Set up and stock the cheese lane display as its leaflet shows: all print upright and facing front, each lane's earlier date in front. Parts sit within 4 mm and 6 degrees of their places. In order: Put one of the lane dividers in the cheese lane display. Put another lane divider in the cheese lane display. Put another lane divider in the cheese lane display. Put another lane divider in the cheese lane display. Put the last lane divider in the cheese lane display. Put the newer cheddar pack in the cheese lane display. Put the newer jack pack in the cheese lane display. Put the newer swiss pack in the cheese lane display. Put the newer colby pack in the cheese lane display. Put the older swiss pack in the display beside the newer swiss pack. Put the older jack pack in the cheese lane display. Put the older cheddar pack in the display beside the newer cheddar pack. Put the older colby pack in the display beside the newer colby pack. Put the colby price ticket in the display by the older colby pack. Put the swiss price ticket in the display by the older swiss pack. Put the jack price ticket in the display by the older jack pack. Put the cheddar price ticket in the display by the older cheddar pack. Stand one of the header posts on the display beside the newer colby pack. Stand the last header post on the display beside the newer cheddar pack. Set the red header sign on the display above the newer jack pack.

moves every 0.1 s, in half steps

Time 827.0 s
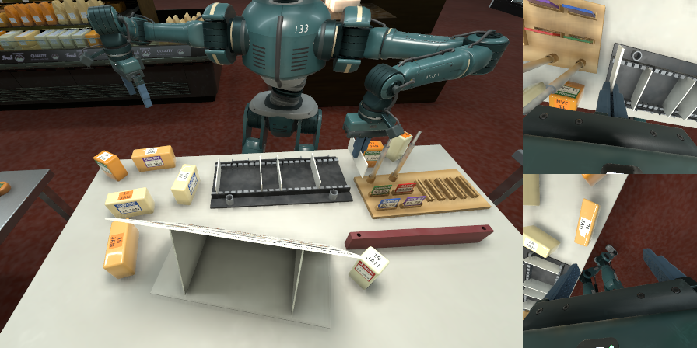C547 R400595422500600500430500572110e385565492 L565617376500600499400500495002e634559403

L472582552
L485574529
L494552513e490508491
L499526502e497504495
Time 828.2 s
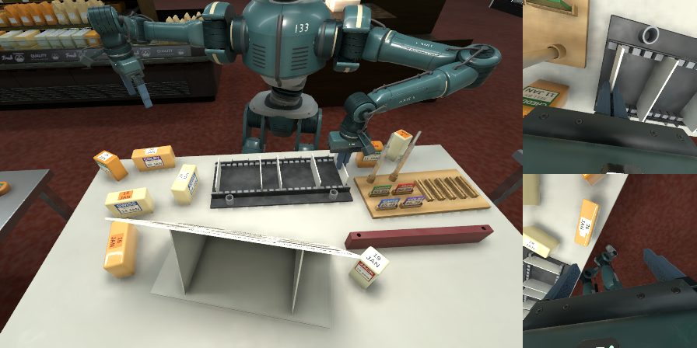C547 R400595422500600500430500572110e385564492 L561638383500600500400500496002e632565400

L500524500
L500522500
L500516500
L500510500
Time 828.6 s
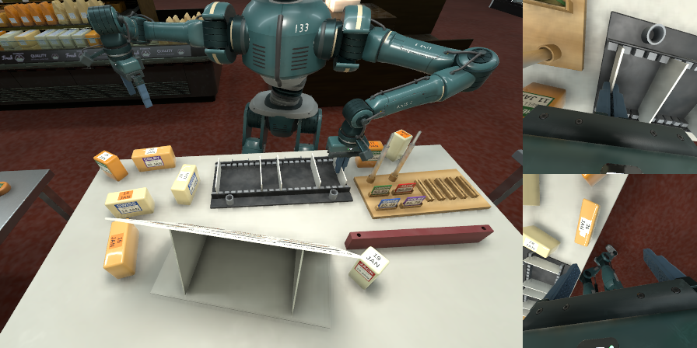C547 R400595422500600500430500572110e385564492 L561642383500600500400500495002e631567399

hold
hold
R500500500500500500460 L500504500500500500516
R500500500500500500460
R500500500500500500460
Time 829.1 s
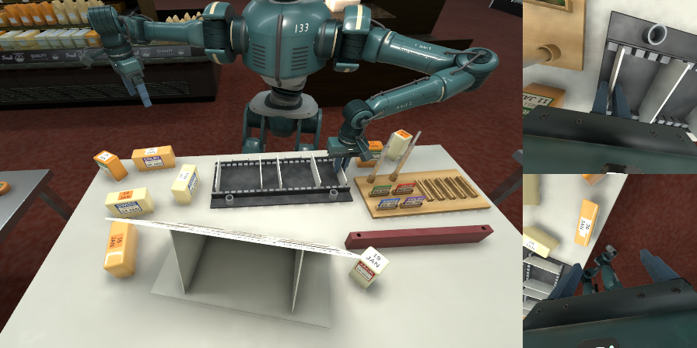C547 R400595422500600500430500572096e385564492 L561642383500600501400500495014e631567399

R500500500500500500461
hold
hold
hold
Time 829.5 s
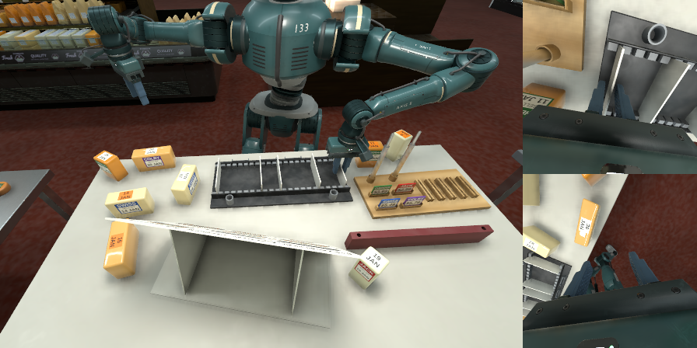C547 R400595422500600500430500572060e385564492 L561642383500600500400500495018e631567399

hold
R497494497500504500500 L500490500
R492486491501510502500 L500476500
R477492478503524505500 L501460498
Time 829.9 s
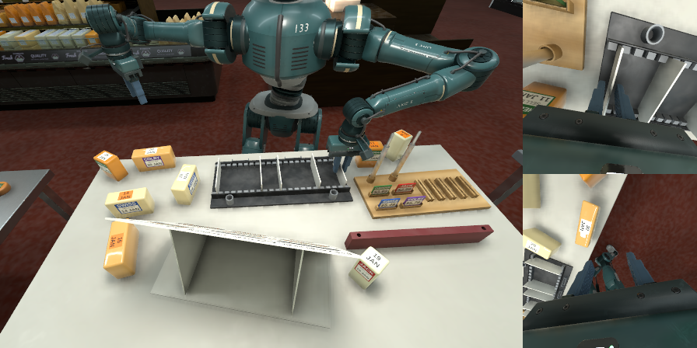C547 R400594421500600500433500574057e384564491 L561640383500600500400500495018e632566400

R459508462503542509500 L501446498
R444526450505558512500 L505430497500504500500
R440536444504566514500 L515416498500512500500
R438542443502568515500 L530406497500522500500
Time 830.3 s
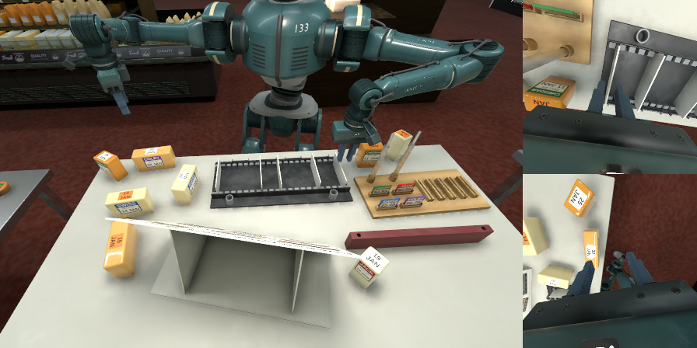C547 R390598412493600504465494593057e383562481 L562626383500600500400500499018e634562403

R438546443499566518500 L544404494500532500500
R436546443498566520500 L554404494500542500500
R436546443496566520500 L561406492501548498500
R438548443494564519500 L569412492501552498500
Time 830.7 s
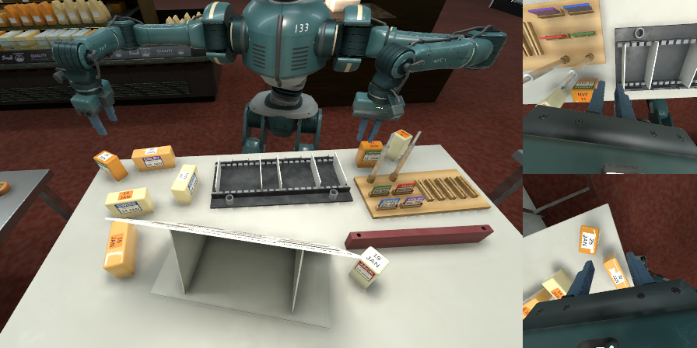C547 R377608399484598509513493599057e383562469 L573605382499600499404499527018e641559413

R441552446494560519500 L576418490502558499500
R454550459495548515500 L585430490502564499500
R474542475496528511500 L594446487501570498500
R488528490496512505500 L598470488501574498500
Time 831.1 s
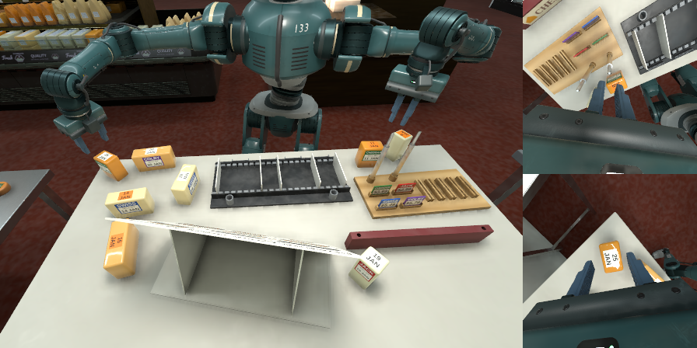C547 R368618391478597513546499589057e384563459 L590590380499600500425500567018e646560425

L598498488501574498500
L576522492501560498500e511524547
R500500500e498496499 L544534494501534498500e507520531
L516530496500514500500e504512516
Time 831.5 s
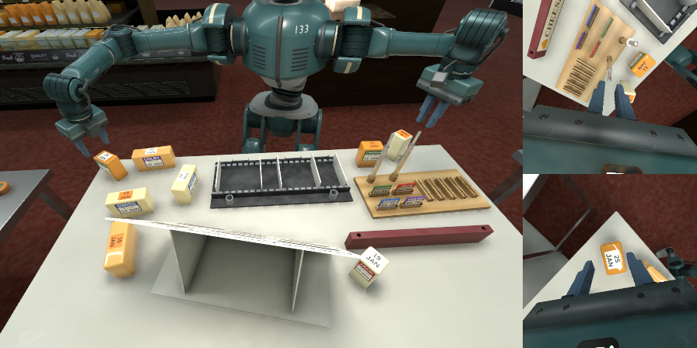C547 R367619391477597512547500588057e384564459 L606593379500600500458500591018e648565434

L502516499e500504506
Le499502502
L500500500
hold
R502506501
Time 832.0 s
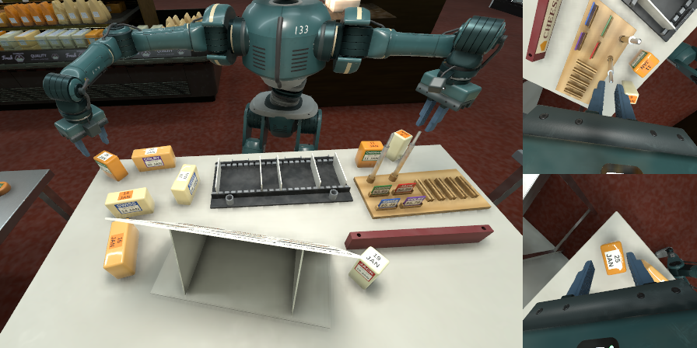C547 R367619390477597512547500588057e384563459 L606595378500600500460500592018e648565435

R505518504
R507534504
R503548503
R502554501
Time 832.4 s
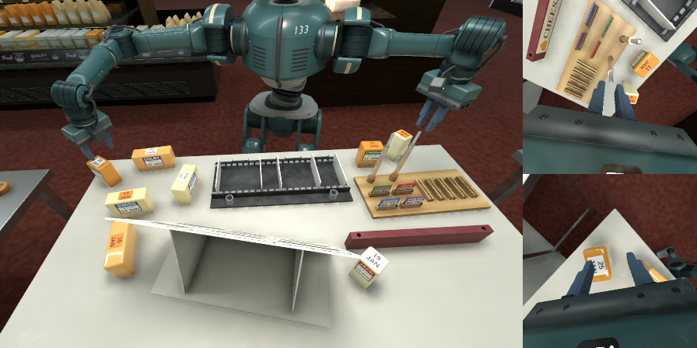C547 R368626391477597512547500588057e384565459 L606595378500600500460500592018e648565435

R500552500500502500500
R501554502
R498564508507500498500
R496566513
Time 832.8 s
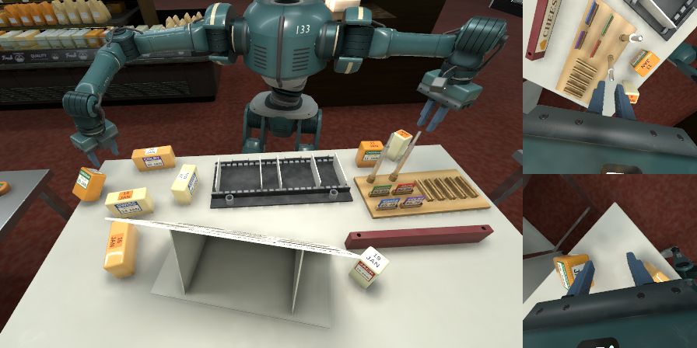C547 R369635391477597511548501588057e384567459 L606595379499600500460500592018e649565435

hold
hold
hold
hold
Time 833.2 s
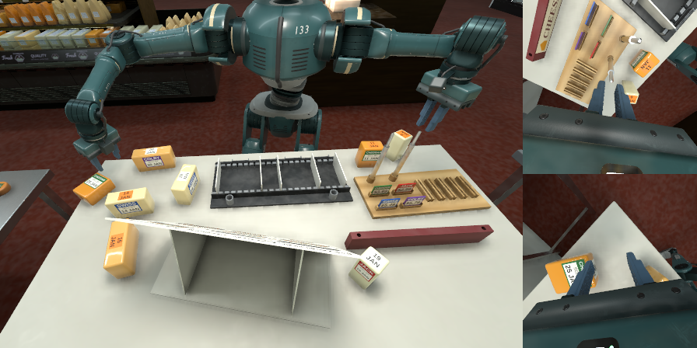C547 R368636391477597512548500588057e384568458 L606595378500600500460500592018e648565435

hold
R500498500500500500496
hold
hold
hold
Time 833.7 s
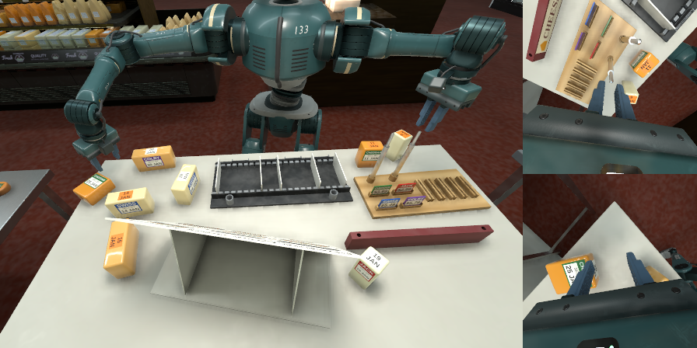C547 R368636391477597513548500588057e384568458 L606595378500600500460500592018e648565435

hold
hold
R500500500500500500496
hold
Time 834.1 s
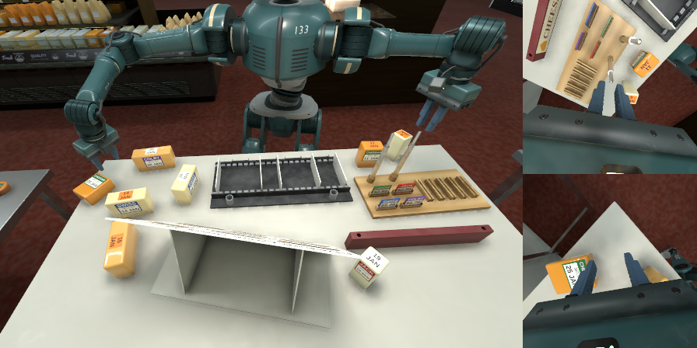C547 R368636391477597513548500588049e384568458 L606595378500600500460500592018e648565435

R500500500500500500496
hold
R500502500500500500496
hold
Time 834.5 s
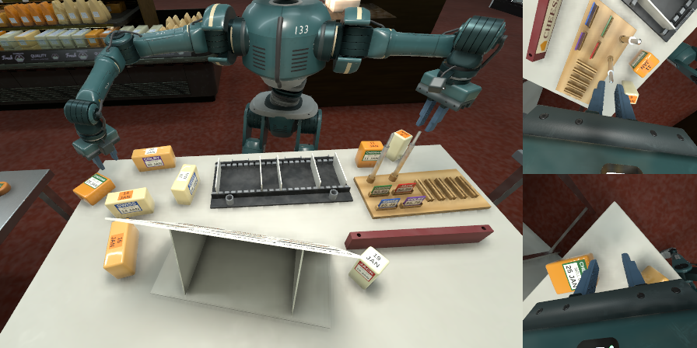C547 R368636391477597512548500588041e384568458 L606595378500600500460500592018e648565435

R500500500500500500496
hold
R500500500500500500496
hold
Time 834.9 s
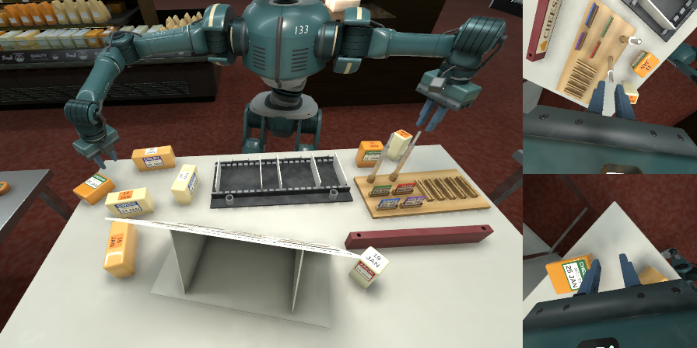C547 R368636391477597512548500588033e384568458 L606595378500600500460500592018e648565435

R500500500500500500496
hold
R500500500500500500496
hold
